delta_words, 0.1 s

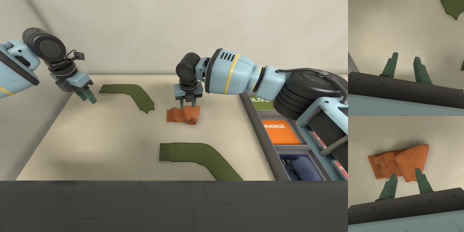R 65 456 395, 7 100 5, 99 -7 9, 41. L -344 372 357, 1 100 1, 94 -1 -33, 36. Base. Head 0 54. Camera 1346, 0 81 59, 100 0 0

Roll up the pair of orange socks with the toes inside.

R right 11 up 2 away 1 tipnear 1 cw 4 tipleft 6 L right 0 B500500500
